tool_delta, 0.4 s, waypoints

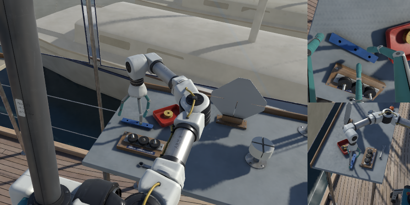R -40 809 925, 5 100 -2, 95 -5 -30, 98, tips 0 -104 197, 27 15 200, -27 16 200. Camera 855, 2 61 79, 100 -4 0

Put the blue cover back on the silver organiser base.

R500501530500500499499t500500500i500500500m500500501
